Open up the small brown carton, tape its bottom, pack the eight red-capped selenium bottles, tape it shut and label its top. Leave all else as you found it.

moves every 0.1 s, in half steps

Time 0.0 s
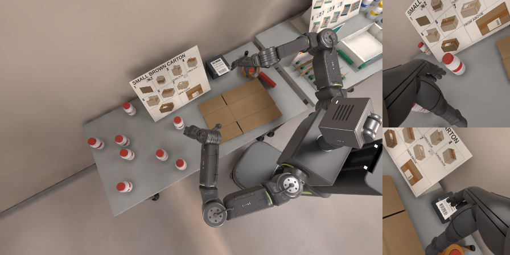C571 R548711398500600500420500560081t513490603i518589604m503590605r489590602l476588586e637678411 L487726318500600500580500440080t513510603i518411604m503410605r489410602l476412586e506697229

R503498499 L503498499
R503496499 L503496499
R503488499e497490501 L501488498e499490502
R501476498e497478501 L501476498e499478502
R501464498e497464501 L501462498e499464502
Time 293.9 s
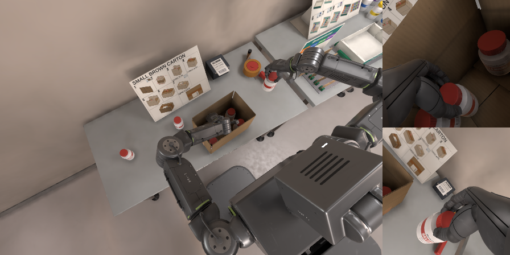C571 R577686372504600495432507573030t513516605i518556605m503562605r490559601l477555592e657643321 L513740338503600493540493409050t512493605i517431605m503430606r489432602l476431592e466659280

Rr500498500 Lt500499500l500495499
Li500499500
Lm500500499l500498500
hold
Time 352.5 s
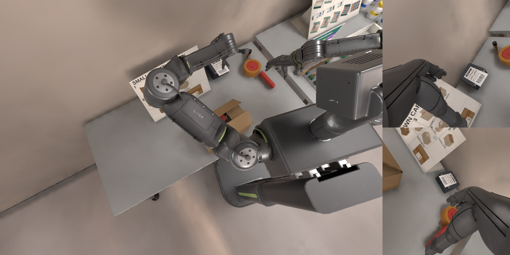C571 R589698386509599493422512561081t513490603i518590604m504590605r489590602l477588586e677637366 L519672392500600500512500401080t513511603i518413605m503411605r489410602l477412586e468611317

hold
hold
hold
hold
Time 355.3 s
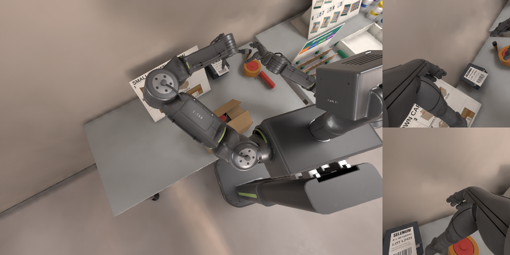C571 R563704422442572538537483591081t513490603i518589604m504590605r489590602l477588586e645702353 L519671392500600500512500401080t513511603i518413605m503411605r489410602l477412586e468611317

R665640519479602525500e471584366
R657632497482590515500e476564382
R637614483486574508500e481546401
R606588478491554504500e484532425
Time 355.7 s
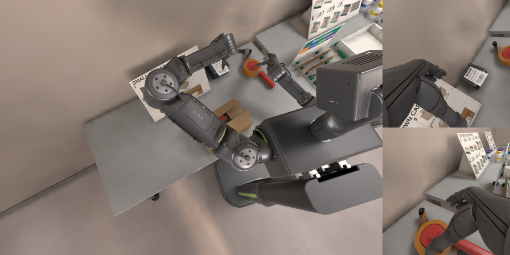C571 R586724425456571555577498564081t513490603i518589604m504590605r489590602l477588586e641713335 L519671392500600500512500401080t513511603i518413605m503411605r489410602l477412586e468611317

R570556481495536502500
hold
hold
R506504497
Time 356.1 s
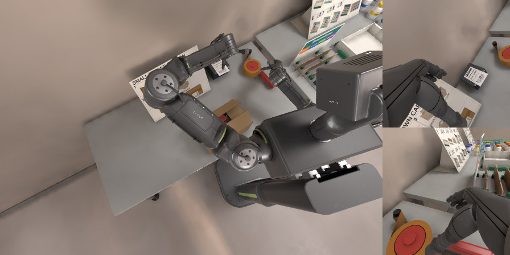C571 R595731423464572560586500552081t513490603i518589604m504590605r489590602l477588586e640715328 L519671392500600500512500401080t513511603i518413605m503411605r489410602l477412586e468611317

hold
hold
hold
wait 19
R498530504t500507501i500494501m500496500r500496500l500498501e486504492
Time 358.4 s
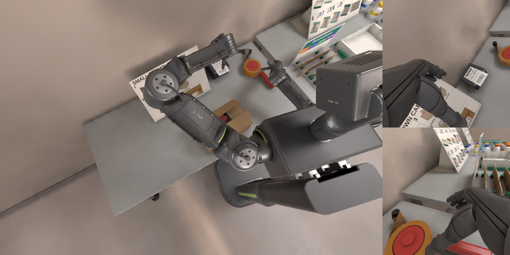C571 R595731423464572560586500551081t513490603i518589604m504590605r489590602l477588586e640715328 L519671392500600500512500401080t513511603i518413605m503411605r489410602l477412586e468611317

R496564507500498500500t500509501i500488501m500490500r500490500l500494503
R493594512i500491501m500487500r500487500l500492504
R493602512t499506500i500495500m500494500r500495500
R495590509498498499500t499505500i500497500m500495500r500495500l500495502
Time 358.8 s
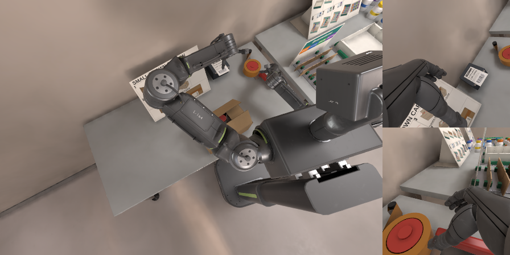C571 R595743425464572560586500552067t513499604i518579605m504578605r489579602l477580590e637716327 L519671392500600500512500401080t513511603i518413605m503411605r489410602l477412586e468611317

R498574504t500511500i500494500
R500560500t500502500i500498500r500498500
R501552498500500500500r500499500
R501536498
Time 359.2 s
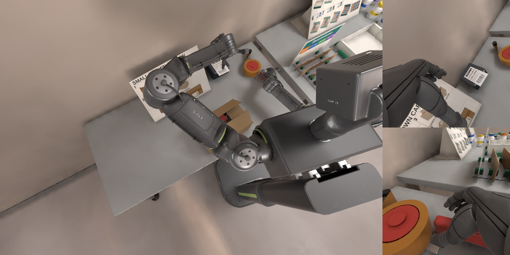C571 R594753425464572559585500552059t513504604i518575605m504576605r490577602l477577591e635716326 L519671392500600500512500401080t513511603i518413605m503411605r489410602l477412586e468611317

hold
R501508498
hold
hold
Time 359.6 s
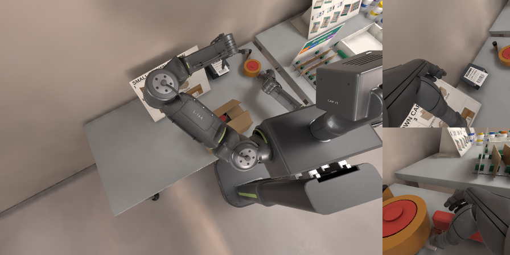C571 R594756425464572559585500552060t512503604i518576605m504576605r490576602l477577591e634716326 L519671392500600500512500401080t513511603i518413605m503411605r489410602l477412586e468611317

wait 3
Rt500505500i500495500m500495500r500495500l500491501
hold
Rt500505500i500495500m500495500r500495500l500492501
Rt500505500i500495500m500495500r500495500l500494500
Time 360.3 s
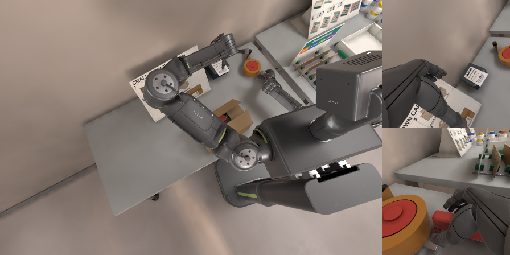C571 R594756425464572559585500552051t513507604i518571605m504571605r490572602l477569592e634716326 L519671392500600500512500401080t513511603i518413605m503411605r489410602l477412586e468611317

Rt500505500i500495500m500495500r500495500l500494500
Rt500505500i500495500m499495500r500495500l500495500
Rt500504500i500495500m499495500r500495500l500494500
Rt500504500i500495500m500495500r500495500l500495500
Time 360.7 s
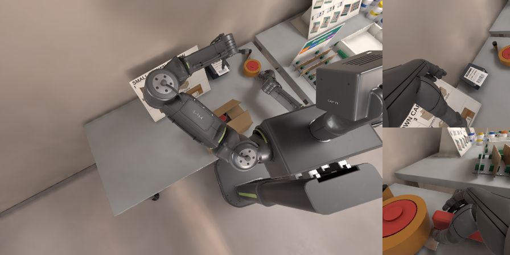C571 R594756425464572559585500552040t513513604i518565605m503565605r490566602l476562592e634716326 L519671392500600500512500401080t513511603i518413605m503411605r489410602l477412586e468611317

Rt500504500i500495500m500495500r500495500l500495500
Rt500504500i500495500m500495500r500495500l500495500
Rt500504500i500495500m500495500r500495500l500495500
Rt500504500i500495500m500495500r500495500l501495500
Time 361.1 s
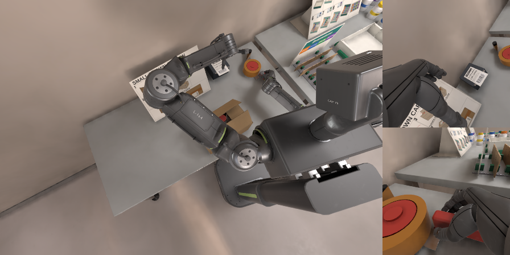C571 R594756425464572559585500552029t513517604i518559605m503559605r490559602l476555592e634716326 L519671392500600500512500401080t513511603i518413605m503411605r489410602l477412586e468611317

Rt500505500i500495500m500495500r500495500l501495500
Rt500505500i500495500m500495500r500495500l501500500
Rt500505500i500495500m500495500r500495500l500501500
Rt500499500i500494500m500495500r500495500
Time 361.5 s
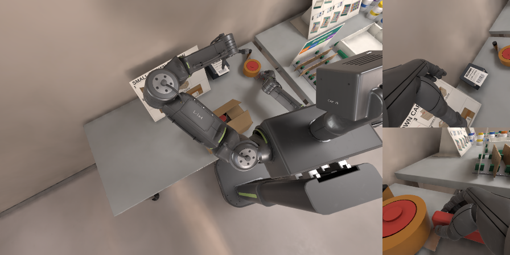C571 R594756425464572559585500552020t513521605i518553606m503554605r490553602l477554592e634716326 L519671392500600500512500401080t513511603i518413605m503411605r489410602l477412586e468611317

Rt500506499i500496499m500499500r500496500
Rt502522493i500490496m500496498r500498499l500499500
Rt504536484i499484493m501494496r500496499l500498500
Rt505540480i499481492m501491496r500495498
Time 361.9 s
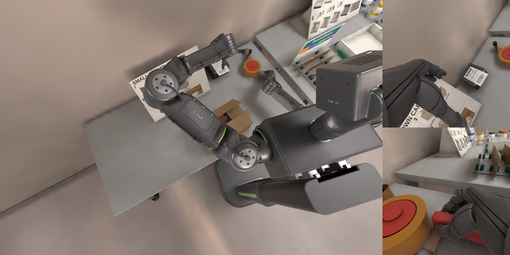C571 R594756425464572559585500552016t513523604i517552605m504552605r489552602l477553592e634716326 L519671392500600500512500401080t513511603i518413605m503411605r489410602l477412586e468611317

Ri499479491m501490496l500498499
Rr501494498l500497499
Rm500489495
Rr501494498l501499500
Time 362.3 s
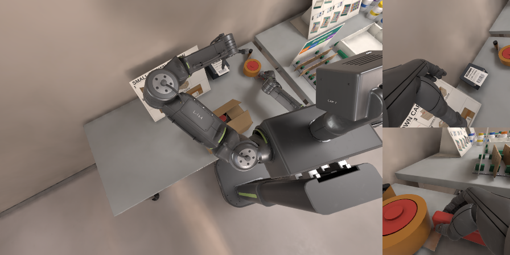C571 R594756425464572559585500552016t513523604i515552605m504552605r489552602l476551591e634716326 L519671392500600500512500401080t513511603i518413605m503411605r489410602l477412586e468611317

hold
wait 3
R502480496e508498507
R502458496
R501422498m500490496l499499500
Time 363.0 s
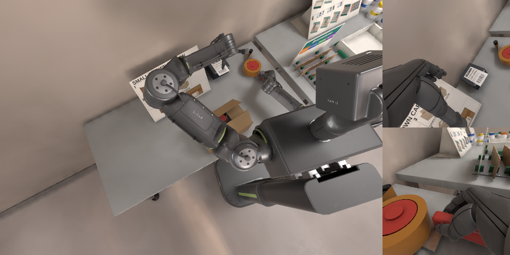C571 R594754425464572559585499552016t512523604i515552605m503552605r489551602l477551591e635716327 L519671392500600500512500401080t513511603i518413605m503411605r489410602l477412586e468611317

R501398498
R500390500
R499394497t505537481i502477490l501498500
R499402497
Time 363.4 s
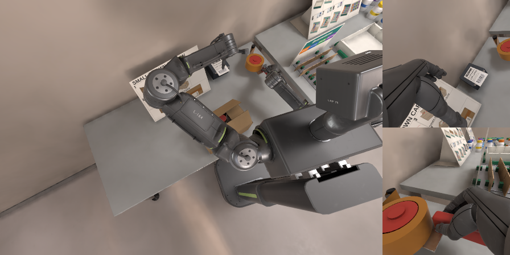C571 R594742425465573559585500552016t513524604i514552605m502552605r489551602l476551591e636716327 L519671392500600500512500401080t513511603i518413605m503411605r489410602l477412586e468611317

R499406497
R501394498504498500500t504538481i498479491l500498500e483498511
R503376499507496499500
R505362498512490495500e478496515
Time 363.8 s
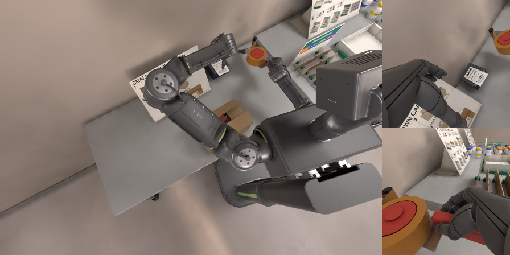C571 R594725425465573559585499553016t513523605i520551606m503551605r490551602l477550592e635716329 L519671392500600500512500401080t513511603i518413605m503411605r489410602l477412586e468611317

R508356498518484492500e479498514
R512360495524478486500e497496514
R515366494530474482500e516494516
R517380493533472481500e523494508
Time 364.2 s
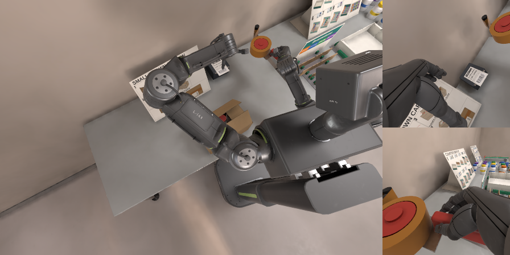C571 R595704425463570562579488560016t513523605i520551606m503551605r490551602l477550592e634715332 L519671392500600500512500401080t513511603i518413605m503411605r489410602l477412586e468611317

R519392494534470480500t504539480i497481491m501491496l499497499e518500496
R520408493534468480500e518502487
R520418493535468478500
R522426494535468478500
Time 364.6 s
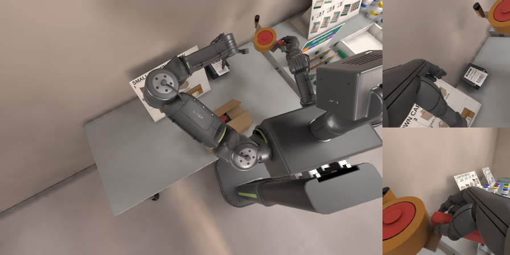C571 R598689425460563566566469569016t512522605i523549605m504551605r490551602l477550592e637715331 L519671392500600500512500401080t513511603i518413605m503411605r489410602l477412586e468611317

R522432494534468480500
R523440495534468480500
R522444494534468480500t506540480m500493497l500497499
R523448495534468480500
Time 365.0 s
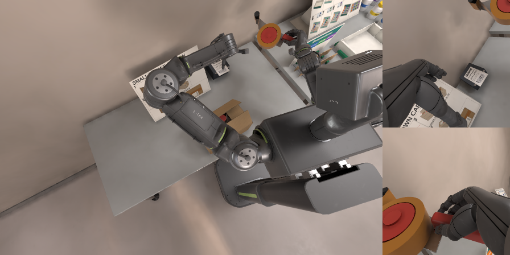C571 R601679424456557570548449571016t512521605i523549605m504551605r490551602l477550592e650712331 L519671392500600500512500401080t513511603i518413605m503411605r489410602l477412586e468611317

R523450492534468480500
R524454493534468480500
R524456493534468480500
R526458494534468480500
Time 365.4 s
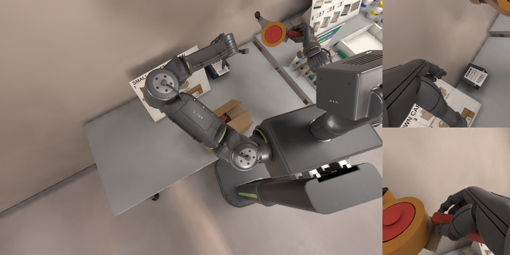C571 R605672424451551571529433568016t512521605i523549605m503551605r490551602l477550592e664706330 L519671392500600500512500401080t513511603i518413605m503411605r489410602l477412586e468611317

R526462494534468480500t507540479i494482491l501497499
R526464494533468481500
R526466494534468480500
R527468492532468479500i501482492l501499500
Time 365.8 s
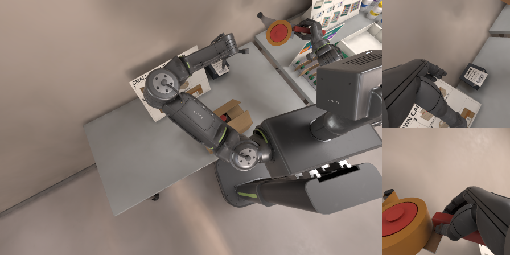C571 R608667424445545570510420559016t512522604i514551605m503551605r489550602l477549591e678696329 L520671392500600500512500401080t513511603i518413605m503411605r489410602l477412586e468611317

R529470493532470479500
R529470493532468479500
R531472494533468481500i499480491l500499500
R532474492532468479500
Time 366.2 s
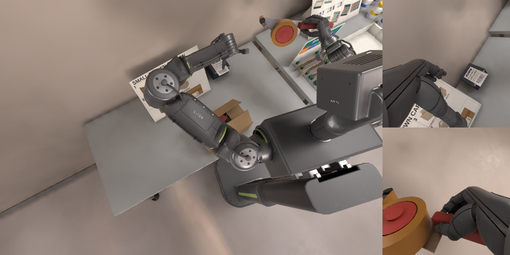C571 R613663423438540568490411544016t513522604i520551605m503551605r490550602l477550592e688685327 L520671392500600500512500401080t513511603i518413605m503411605r489410602l477412586e468611317

R532476492532468479500
R534478491532468479500i492481491l499497499
R536480492531468481500
R538482493531468481500e517460511
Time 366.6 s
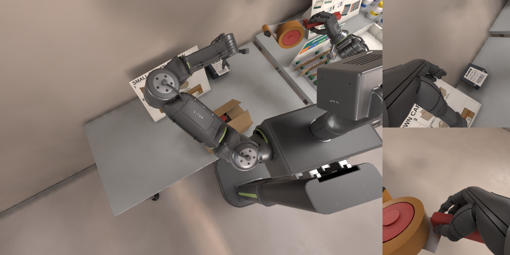C571 R618660422432537563473407526016t513521605i521549605m503550604r490551602l478550592e693676328 L520671392500600500512500401080t513511603i518413605m503411605r489410602l477412586e468611317

R538482493532468479500
R540484494532468479500t507541479i497482491r501495498
R541486493532468479500
R545490493532468479500
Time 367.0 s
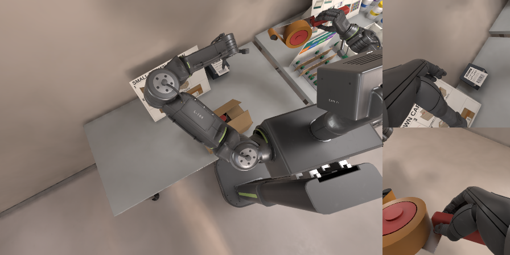C571 R623658421426535557460409505016t514522604i513551605m503550605r490549602l477549591e695670330 L520671392500600500512500401080t513511603i518413605m503411605r489410602l477412586e468611317

R544492490531470481500i504483493
R534494491524478486500t504538480i504481492
hold
Rt502537481i498478490
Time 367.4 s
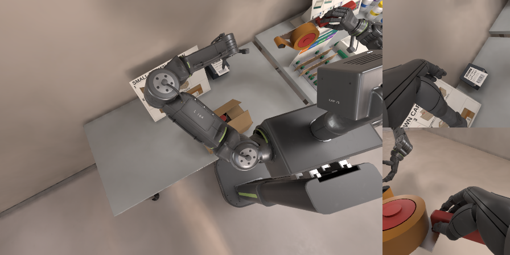C571 R629657420422535552452413486016t517523604i523551605m503551605r490550602l477550591e696667333 L520671392500600500512500401080t513511603i518413605m503411605r489410602l477412586e468611317

Ri494478489r500496498
hold
Rt501538480i498479490l501497500
R500496496499500502500
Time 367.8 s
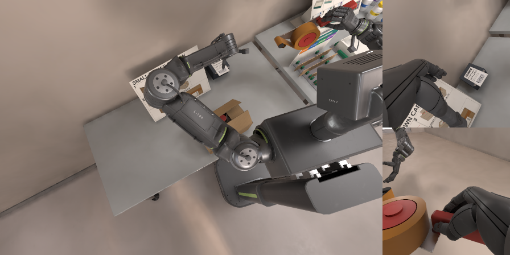C571 R629657420422535551452414485016t516523604i516552605m503551605r490550601l476549592e696667333 L520671392500600500512500401080t513511603i518413605m503411605r489410602l477412586e468611317

hold
hold
Rt500537481l502496499
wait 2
B497501503
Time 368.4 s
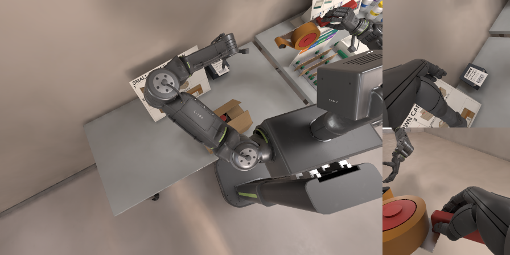C571 R630657420422535551452414486016t516523604i518552605m503551605r490550601l477549592e696667333 L520671392500600500512500401080t513511603i518413605m503411605r489410602l477412586e468611317

B487503510
B473506521
B459509533
Rt499537481 B448512542
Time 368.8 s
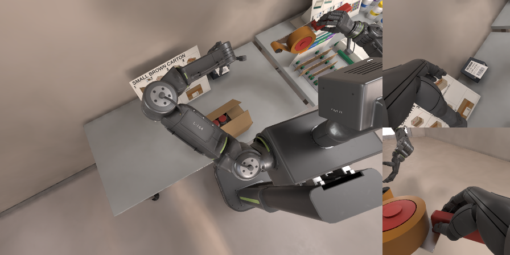C571 R622658415419535547453413483016t516523604i518552605m503551605r490550601l477549592e693667329 L514672380500600500517500401080t513511603i518413605m503411605r489410602l477412586e466611300

B441513548
B438513550
B438513550
B442513546
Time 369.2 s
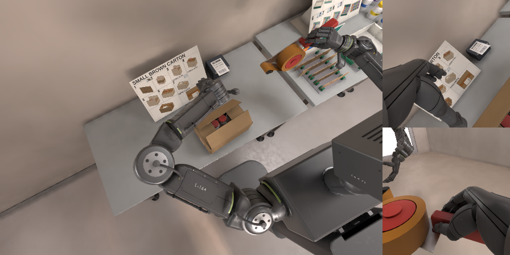C571 R605657391413535535455414477016t515523604i518552605m503551605r490550602l477549592e687667319 L503671342500600500530500405080t513511603i518413605m503411605r489410602l477412586e467611259

B451511540
B462508531
Rt498537482i499479491l502496498 B476505520
B490503509
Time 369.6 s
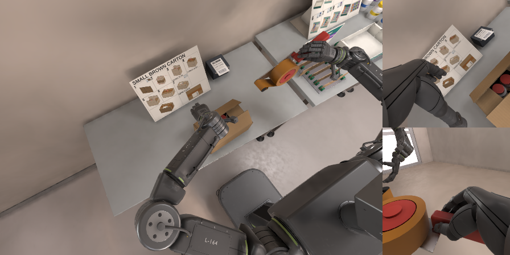C571 R596656376410535528458414473016t515523604i518552605m503551605r490550602l477549592e684667312 L499671319500600501539501408080t513511603i518413605m503411605r489410602l477412586e470612232

hold
Ri503481492m501492497r501497499l503498499
hold
hold
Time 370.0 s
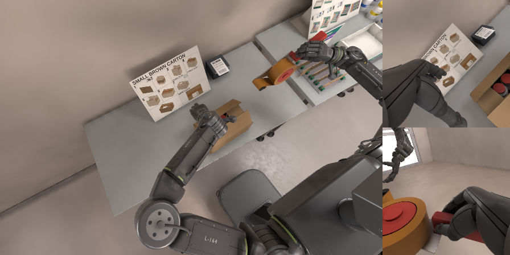C571 R595658378410535527458413473016t512523604i516551605m503551605r490551602l476550592e684667312 L498672319500600500540500408080t513511603i518413605m503411605r489410602l477412586e470612231

hold
Rt501538481l502497499
hold
hold
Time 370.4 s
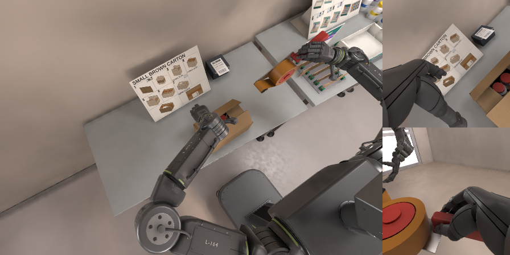C571 R596657376410535527458414472016t512522604i518551605m504551605r491551602l477551592e684667311 L498671317500600500540501408080t513511603i518413605m503411605r489410602l477412586e470611231

hold
hold
hold
hold
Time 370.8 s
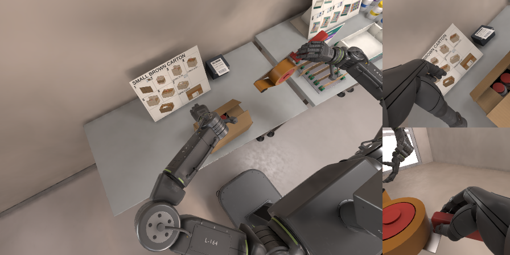C571 R595657377410535527458413473016t512522604i519550605m504551605r491552602l477552592e684667311 L498671318500600500539500408080t513511603i518413605m503411605r489410602l477412586e470611231

hold
R499500497 L499502497
R500508496e499512502 L499512497e501514503
R500524496t503538481r500496499l501496499e499528502 L500526496e501530503
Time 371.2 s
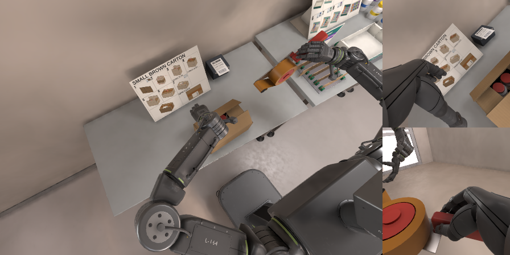C571 R595657377410535527458414473016t512522604i519550605m504551605r491552602l477552592e684667312 L498672318500600500539500408080t513511603i518413605m503411605r489410602l477412586e470612231

R501542494e499546502 L500546496e501548503
R500560496e497560501 L500562496e500560504
R500568496e497566501 L499570497e500566504
R500568496e497568501 L499570497e498566504
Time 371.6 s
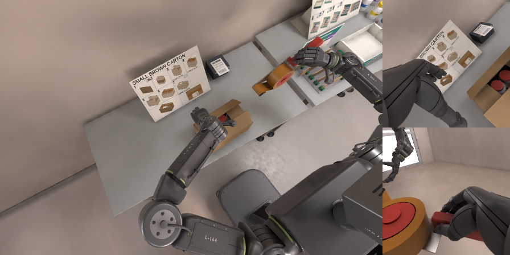C571 R595666377410535527458414473016t512522604i519550605m504551605r491552602l477552592e684675311 L498680318500600500539500408080t513511603i518413605m503411605r489410602l477412586e470620231

R500564496e497566501 L499566497e498566504
R500556496e497562501 L500560496e499562502
R500552496e499558502 L500556496e499558502
R500552496e499556502 L500554496e502556501
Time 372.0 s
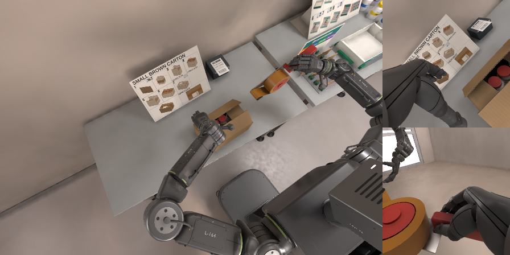C571 R595676377410535527458413473016t512522604i519550605m504551605r491552602l477552592e684684311 L498690318500600500539500408080t513511603i518413605m503411605r489410602l477412586e470629232

R500548496e499556502 L500552496e502556501
R500540496e501552503 L499542497e503552499
Re498538504 L499526497
Rt504538481
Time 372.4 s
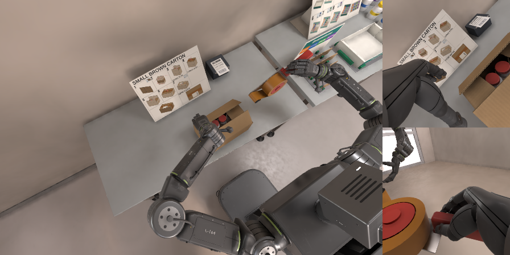C571 R595683377410535527458413473016t512522604i519550605m504551605r491552602l477552592e684692312 L498697318500600500539500408080t513511603i518413605m503411605r489410602l477412586e470637231

hold
hold
hold
hold
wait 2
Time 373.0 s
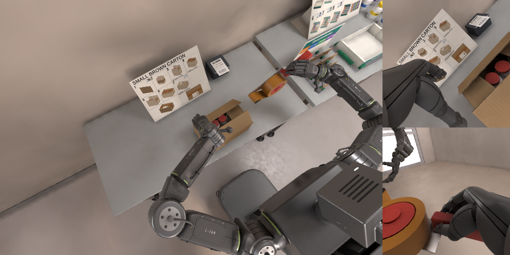C571 R595683377410535527458414473016t513522604i519551605m504551605r491551602l477551592e684693312 L498698318500600500539500408080t513511603i518413605m503411605r489410602l477412586e470638231

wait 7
Rt505538481l501495498
hold
hold
hold
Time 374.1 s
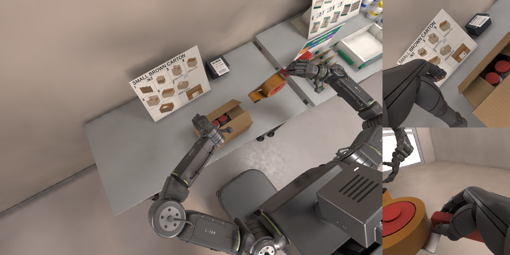C571 R595683377410535527458414473016t514522604i519551605m504551605r491551602l477550591e684693312 L498698318500600500539500408080t513511603i518413605m503411605r489410602l477412586e470638231

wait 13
Rt503539481i498481492r499497499l502497499
hold
R503506499 L502504496
R511540508500498504500 L512526507
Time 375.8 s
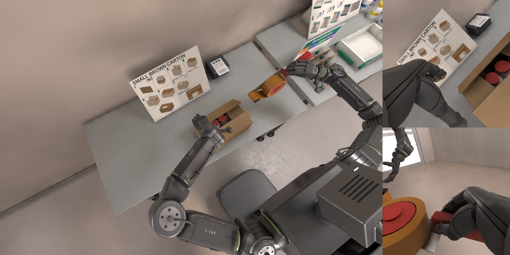C571 R596684377410535527458414472016t514523604i518551606m504551605r489551602l477551591e684693312 L498698318500600500540500408080t513511603i518413605m503411605r489410602l477412586e470638231

R518578521500496509500 L525550516
R526610532500496512500 L536570526
R524624536502496513500 L538578527
R514622521 L528576520
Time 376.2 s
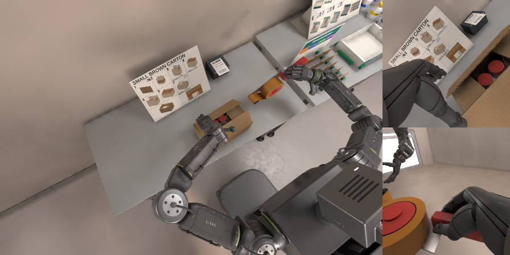C571 R599697381408531525463412471016t514523604i518551606m504551605r489551602l477551591e679701312 L503706321500600500540500408080t513511603i518413605m503411605r489410602l477412586e471641238

R502614505 L516570509e505532537
R490606492 L507564499e502530526
R488596489 L503558495t500491502i500503501m500505501r500504500l500502501e500528521
R490572490t503538481r501496499l501497499 L500546496t500485502i500509501m500510501r500510500l500507504
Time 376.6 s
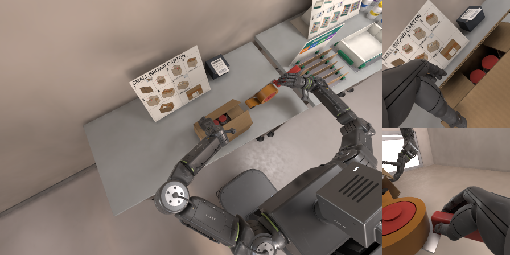C571 R599714382407528525465411470016t514523604i517551606m504551605r489551602l477551591e672710312 L505717323500600500540500408080t513509603i518413605m503412605r489411602l477412586e472646243

R495544493 L499534497t500484501i500511500m500513500r500513500l500508504
R497522494 L499524497t500488500i500505500m500512500r500513500l500507503
R498510495 L500518496t500503500i500494499m500512500r500513500l500509503
R498508495 L500516496t501493500i500504500m500501500r500504500l500505502
